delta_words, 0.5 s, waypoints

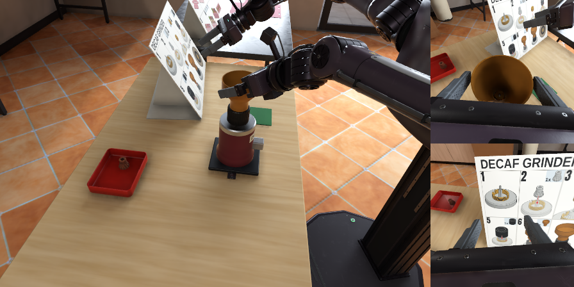R -27 410 916, -81 57 -11, -13 0 99, 76. L 72 392 661, -55 55 63, 75 -2 67, 110. Base. Camera 641, 1 67 75, 100 -2 0

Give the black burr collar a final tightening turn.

R right 0 L right 52 up 58 near 61
